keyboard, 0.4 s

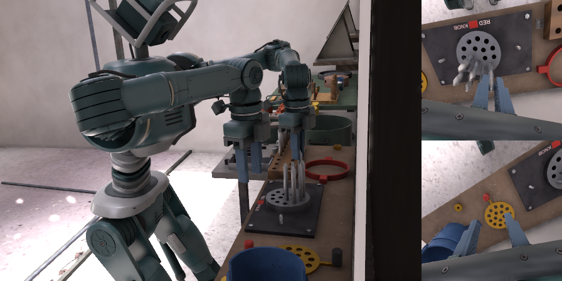R 56 340 832, 1 100 0, 59 0 81, 44. L 201 393 1064, 0 100 1, 66 -1 75, 11. Base. Camera 540, -3 30 95, 100 8 0

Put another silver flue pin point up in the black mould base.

L> f9 x11
